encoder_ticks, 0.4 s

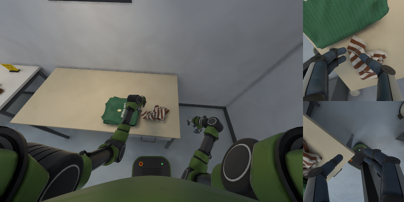R joints 34 -13 109 41 -85 106, 387 -333 962, 2 4 -100, -76 -65 -4, 51, tips 0 -35 146, 12 33 147, -12 34 146. L joints -12 10 82 17 -57 151, 574 90 948, -1 2 -100, 81 -59 -2, 31, tips 0 24 144, 12 -25 145, -12 -25 146. Torso joints 817. Base. Head 0 57. Camera 103 -1 1809, 54 0 -84, 0 -100 0
2436,1903,3283,2515,1083,3255,51,0,-35,146,12,33,147,-12,34,146,1910,2164,2983,2242,1400,3767,31,0,24,144,12,-25,145,-12,-25,146,817,0,0,2048,2049,2701

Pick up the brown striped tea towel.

2436,1903,3284,2515,1083,3255,52,0,-35,146,12,34,147,-12,33,147,1885,2182,2956,2158,1451,3925,22,0,25,146,12,-24,147,-12,-24,147,817,0,0,2048,2047,2702
